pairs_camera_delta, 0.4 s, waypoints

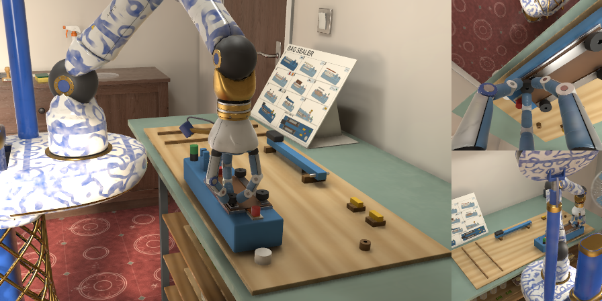R 11 80 908, -2 94 33, 75 -20 62, 18, tips 0 -16 146, 16 8 145, -14 9 146. Base. Camera 470, 2 -95 -32

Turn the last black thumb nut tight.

position x=+1 y=-1 z=+0 rotation rx=-1.3 ry=+51.3 rz=+17.9 grip=-15 thumb thumb_x=+0 thumb_y=+15 thumb_z=-8 index index_x=-19 index_y=-8 index_z=-11 middle middle_x=+19 middle_y=-12 middle_z=-12 | base forward=+0 left=+0 turn_left=+0.0
